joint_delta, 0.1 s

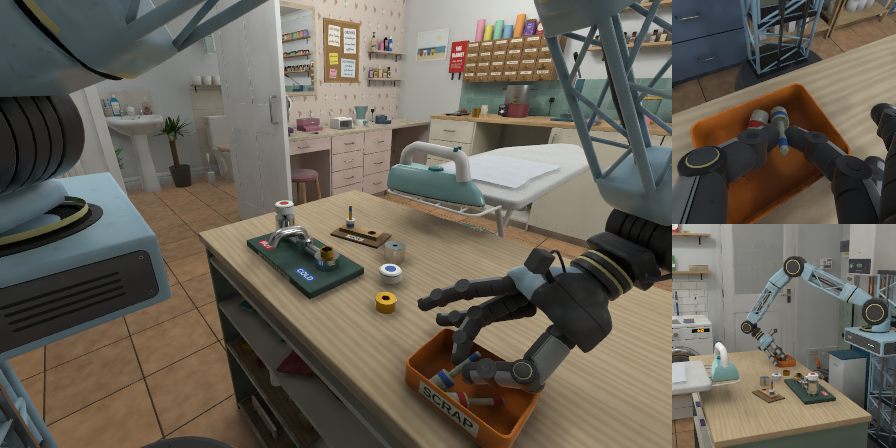R joints 37 58 -1 88 -3 84 -97, 466 -336 50, -64 43 -64, 52 85 6, 2, tips 0 -16 176, 30 94 177, 0 9 178, -30 101 174. Torso joints 476. Camera 129 -455 386, 59 70 -40, 76 -65 -1

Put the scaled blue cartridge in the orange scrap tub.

R500503500497500499500498t500513495i500500500m500479490r500506496
